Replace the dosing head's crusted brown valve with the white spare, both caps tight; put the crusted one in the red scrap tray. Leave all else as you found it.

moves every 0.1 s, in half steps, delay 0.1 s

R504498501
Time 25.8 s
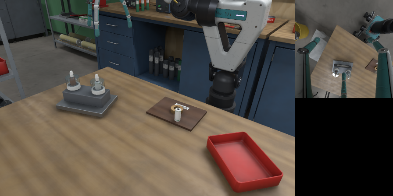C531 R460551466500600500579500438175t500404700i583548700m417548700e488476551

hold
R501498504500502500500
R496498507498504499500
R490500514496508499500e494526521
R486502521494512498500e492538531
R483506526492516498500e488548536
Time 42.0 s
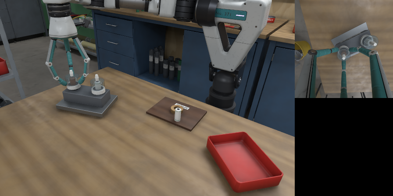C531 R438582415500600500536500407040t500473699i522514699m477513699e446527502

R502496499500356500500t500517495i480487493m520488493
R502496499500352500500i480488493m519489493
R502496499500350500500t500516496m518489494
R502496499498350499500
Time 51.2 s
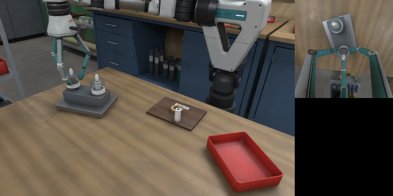C531 R438581415500600500418500443038t500474699i522513699m478512699e446528501

R504496499500400500500t500515496i484485494m520491494
hold
hold
R504496499500496500500
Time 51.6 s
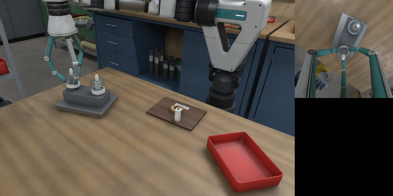C531 R438581415500600500459500409038t500473699i522512699m479512699e445528501

hold
hold
R504496499500504500500t500511498i487490496m514493496
R504496499500510500500t500504499i496496499m505498499
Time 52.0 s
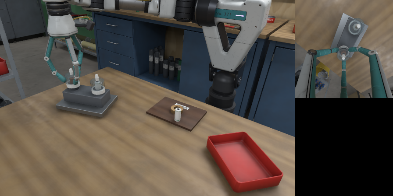C531 R438581415500600500460500408038t500473699i522512699m479512699e445528501

R504496499500518500500t500499500i501500500m499500500
R504496501500526500500t500499500i501501500m499501500
R504496501499544502500t500499500i502501500m499501500
R504498501499566502500t500498500i502501500m498501500
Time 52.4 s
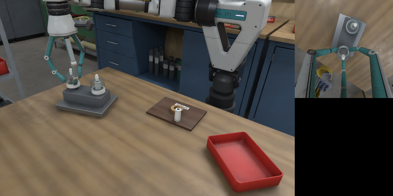C531 R438580415500600500450501413043t500471699i524513699m477514699e445528501

R502498501500594500500t500497500i503501500m497500500e500498506
R502498501500614500500t500498500i502501500
R502496501500628500500i502502500m498501500
R502496501500632500500m498502500
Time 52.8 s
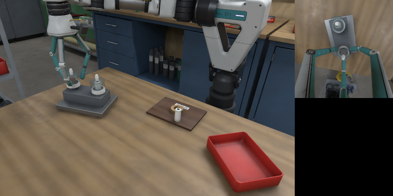C531 R438580415500600500411500454048t500468699i526514699m474514699e446528501

R504498501500634500500t500499500
R502498501500634500500i501501500e500498500
R504498501499636502500
R502496499499636502500
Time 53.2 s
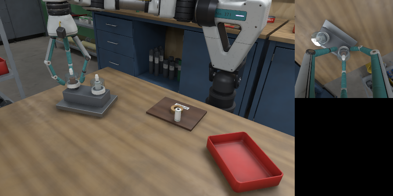C531 R438581415501600500405500531051t500468699i528516699m472516699e445528501

R504496501500634500500
R502496501500634500500
R504498501500634500500e500498500
R504498501500628500500
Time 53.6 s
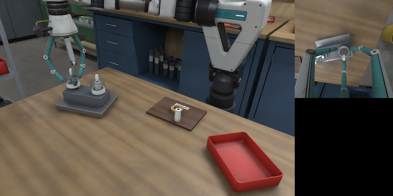C531 R438580415500600500457500590052t500468699i528516699m472516699e446528501

R504498499500590500500
hold
hold
R502496501
